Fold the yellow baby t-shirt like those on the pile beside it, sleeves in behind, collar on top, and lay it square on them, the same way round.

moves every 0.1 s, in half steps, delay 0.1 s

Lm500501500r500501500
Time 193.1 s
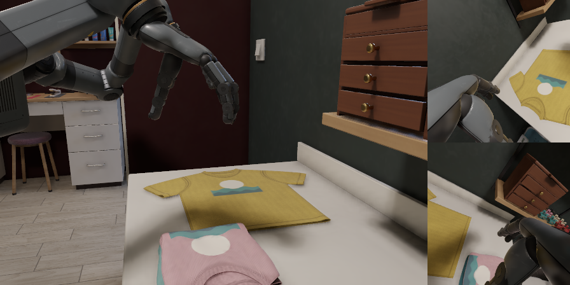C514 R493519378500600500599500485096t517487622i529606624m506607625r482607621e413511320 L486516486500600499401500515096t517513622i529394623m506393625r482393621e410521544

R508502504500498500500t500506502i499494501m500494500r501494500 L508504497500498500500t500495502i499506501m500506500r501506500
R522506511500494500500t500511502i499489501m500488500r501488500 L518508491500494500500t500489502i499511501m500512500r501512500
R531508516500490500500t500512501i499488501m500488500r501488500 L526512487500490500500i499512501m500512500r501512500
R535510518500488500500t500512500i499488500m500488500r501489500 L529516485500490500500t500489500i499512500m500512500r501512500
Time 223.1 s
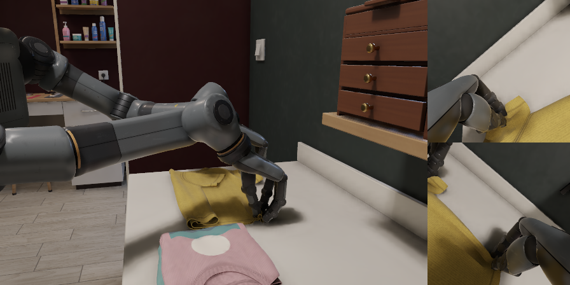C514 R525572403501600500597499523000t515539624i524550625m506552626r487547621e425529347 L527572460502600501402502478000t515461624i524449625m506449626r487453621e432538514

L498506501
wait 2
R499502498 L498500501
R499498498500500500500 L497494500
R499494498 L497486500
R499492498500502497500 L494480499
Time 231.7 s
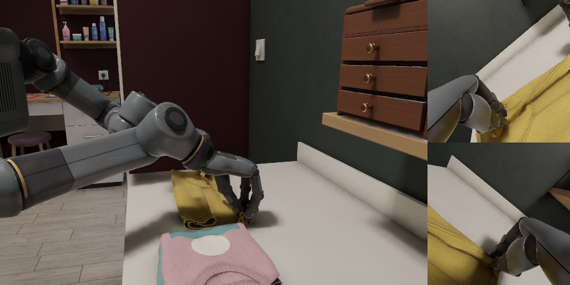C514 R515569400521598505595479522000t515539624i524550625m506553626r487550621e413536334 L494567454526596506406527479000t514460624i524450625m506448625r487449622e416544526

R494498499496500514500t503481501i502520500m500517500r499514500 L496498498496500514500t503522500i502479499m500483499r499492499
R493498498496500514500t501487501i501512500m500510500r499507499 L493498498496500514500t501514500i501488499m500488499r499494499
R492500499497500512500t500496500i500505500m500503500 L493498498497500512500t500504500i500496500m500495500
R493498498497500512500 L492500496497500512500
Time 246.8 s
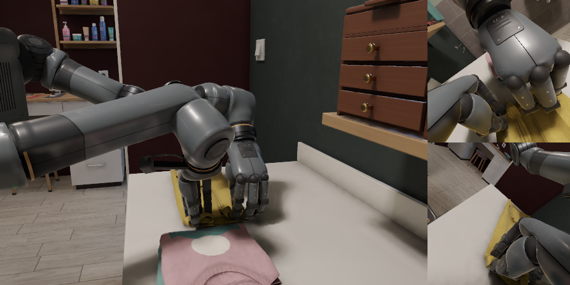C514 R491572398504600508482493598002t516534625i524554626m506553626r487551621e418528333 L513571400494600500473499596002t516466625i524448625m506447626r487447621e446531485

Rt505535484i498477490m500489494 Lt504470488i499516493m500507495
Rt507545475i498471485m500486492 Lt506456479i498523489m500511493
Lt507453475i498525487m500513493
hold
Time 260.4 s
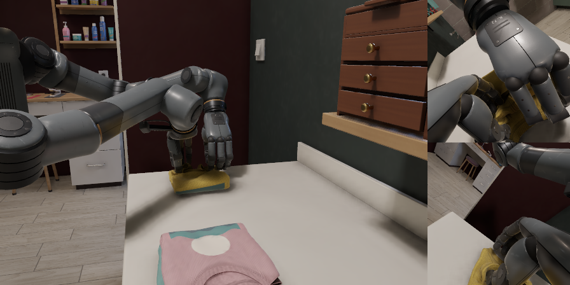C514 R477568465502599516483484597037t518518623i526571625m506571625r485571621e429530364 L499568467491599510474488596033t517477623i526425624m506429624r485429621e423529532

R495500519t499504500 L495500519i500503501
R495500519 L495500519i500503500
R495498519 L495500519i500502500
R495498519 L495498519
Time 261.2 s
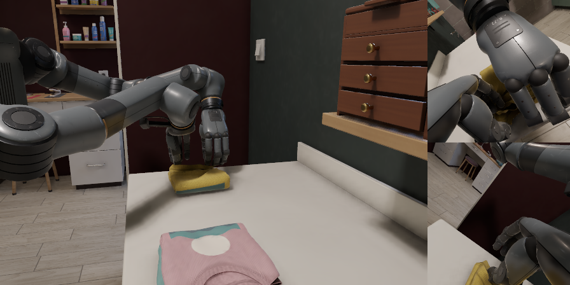C514 R476567473502599516483484597031t517523623i526571625m506571625r485571621e430529370 L497567476491599510474488596031t517477623i526429625m506429624r485429621e419527536

R497470510494500499500 L497470510493500498500
R498462507493500498500 L498462507493498498500
R498456504493500498500 L498458504493498498500
R498454501493500498500 L500456503493500498500
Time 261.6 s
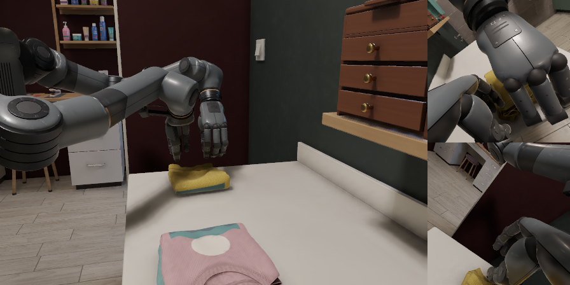C514 R475561475503599513483488598031t517523623i526571625m506571625r485571621e432525372 L496561478492600506473492596031t517477623i526429625m506430624r485429621e418525538

R500456500494500499500 L500458500493500498500
R501464502 L500464500494500499500
R500476500497500500500 L500476500497500500500
R500488500 L500486500497500500500
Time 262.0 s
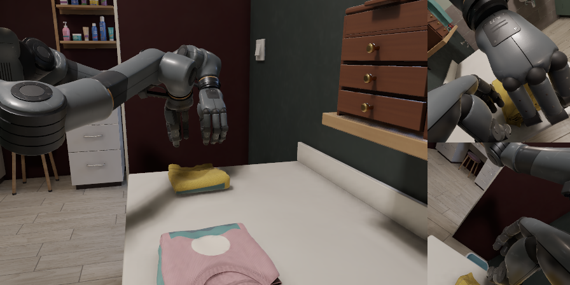C514 R475552475504600509483492598031t517523623i526571625m506571625r485571621e434520373 L496552478494600501473497596031t517477623i526429625m506430624r485429621e417523539

R500496500
hold
hold
R501500489t500502500i500498500m500498500r500498500e501496489 L503500488t500498500i500503499m500502500r500502500
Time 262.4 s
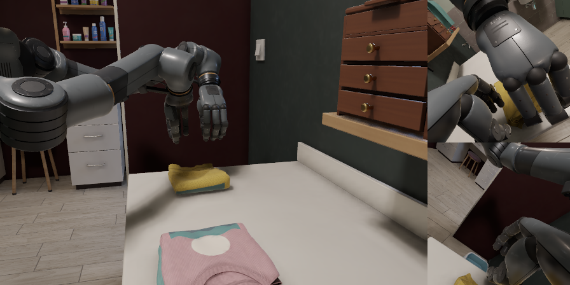C514 R475550475504600508483493598031t517523623i526571625m506571625r485571621e434519373 L496550478494600500473498596031t517477623i526429625m506430624r485429621e417523539

R504500476t500504499i500496499 L504500476t500496499i500504499m500501500
R506500469t500501500i500498500 L506500469503500500500t500499500i500502500m500501500
R507502464t500504499i500497499m500498499 L507502464t500496500i500502500m500501500
R509502460501500502500t501509498i500494499m500497499 L507502461503500500500t501489498i500506499m500503499
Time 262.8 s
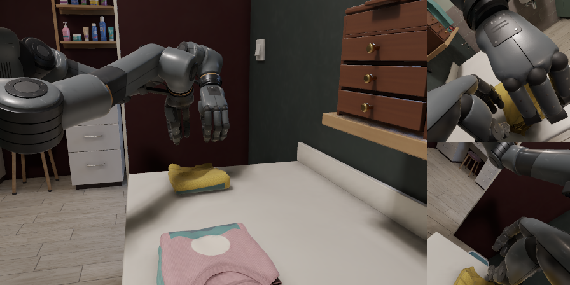C514 R476550470504600508483493598027t517525623i525568625m506569625r485569621e434519370 L497550473493600501473497596027t517475623i525432624m506431624r485431621e420524537

R509502454503500500500t500499501i500501500m500501500 L508502455503500500500t500499500i500501500m500501500
R510504448m500501500 L511502450503500500500t500504501i500498501
R510504446503500500500m500501501 L510504446503500500500m500499501
R511506443t500498500 L511506443503500500500i500498500
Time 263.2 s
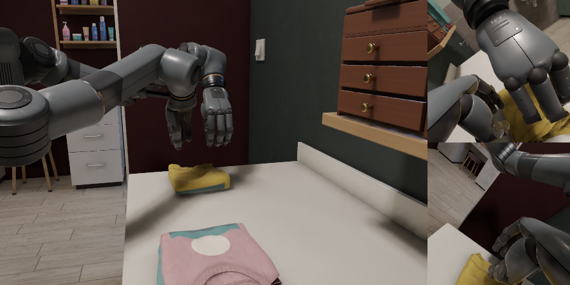C514 R478551458504599510483491598026t517525624i525568624m506568624r485569621e432522360 L500551461493600504473494596025t517474623i525433625m506432624r485431621e427525531

R512508442503500500500 L512508442503500500500
R512512444503498500500 L512512444503500500500
R510516446504498502500 L510516448503500500500
R510520451 L509520454
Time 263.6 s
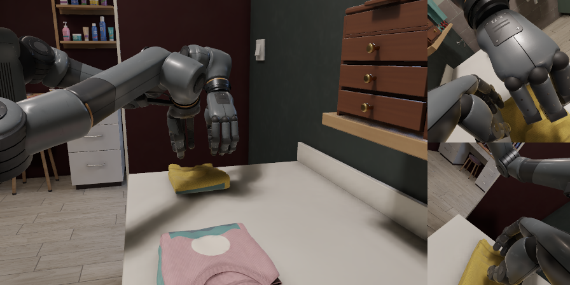C514 R481553447504599512482488598027t517525623i525569625m506568625r485569621e429524353 L502553450492600506473492596026t517475624i525432624m506432625r485431621e432526525

R510522458503500500500 L509520460501500502500
R510520464503500500500e488504476 L508522465
R506518469503500500500 L506520469502500499500
R504516473503500500500 L504518473502500499500
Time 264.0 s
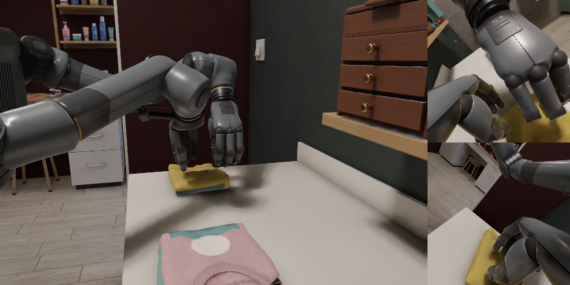C514 R483558437503599515482486597027t517525623i525569625m506568625r485569621e426527346 L504558441491599508474490596026t517475624i525432624m506432625r485431621e437528517

R504516479501500502500 L504514479
R503510488 L503506488500500500500
R500502497 L500502497
hold
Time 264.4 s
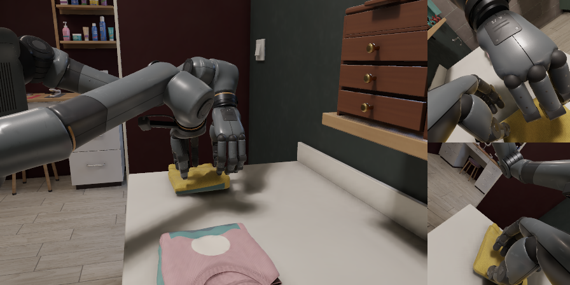C514 R484560434502599516482485597027t517525623i525569625m506568625r485569621e424528345 L505560438491599508473490596026t517475624i525432624m506432625r485431621e438529514

hold
R500502500 L500502500
R500506500 L500508500
R499510498503500500500 L498510501
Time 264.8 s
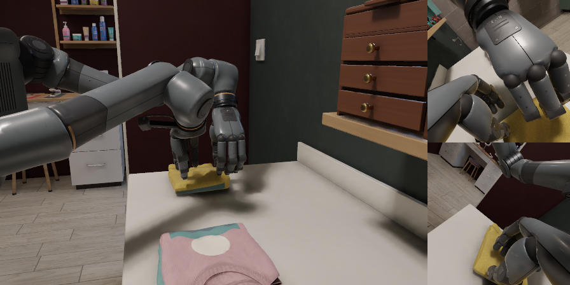C514 R484561434502599516482485597027t517525623i525569625m506568625r485569621e424528345 L504561438491599508473490596026t517475624i525432624m506432625r485431621e438529514

R499512498 L498510501503500500500
R499512498 L500512500
R499514498 L500516500
R500518500 L498518501
